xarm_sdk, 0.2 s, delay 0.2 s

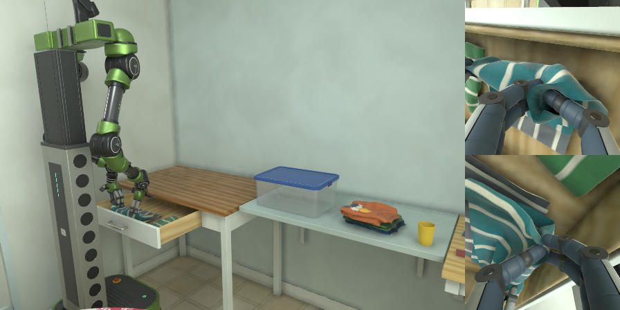R 175 -80 743, -16 31 -94, -82 -57 -5, 0, tips 0 -5 141, 12 8 145, -12 8 145. L 173 74 743, -5 -43 -90, -4 90 -43, 0, tips 0 7 144, 12 -7 146, -12 -9 146. Base. Camera -866 -1597 1400, 77 61 -20, 62 -79 -2
right.set_servo_cartesian([175.2, -79.6, 743.2, -177.0, 20.1, -53.8])
right.set_gripper_position(0)
right.move_thumb(0.0, -4.9, 141.2)
right.move_index(11.5, 7.8, 144.7)
right.move_middle(-11.5, 7.6, 144.9)
left.set_servo_cartesian([173.4, 74.0, 743.2, -154.4, -3.4, -178.9])
left.set_gripper_position(0)
left.move_thumb(0.0, 7.3, 143.7)
left.move_index(11.5, -7.2, 145.5)
left.move_middle(-11.5, -9.0, 145.5)
base.move(0.0, 0.0, 0.0)

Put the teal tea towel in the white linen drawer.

right.set_servo_cartesian([165.2, -79.7, 728.0, -177.8, 20.7, -53.7])
right.move_thumb(0.0, 11.0, 132.5)
right.move_index(11.5, -6.8, 137.4)
right.move_middle(-11.5, -8.1, 136.8)
left.set_servo_cartesian([158.7, 75.9, 728.1, -146.6, -6.3, -176.5])
left.move_thumb(0.0, -13.7, 131.5)
left.move_index(11.5, 9.8, 137.2)
left.move_middle(-11.5, 9.1, 136.6)
base.move(-0.1, 0.0, 0.0)
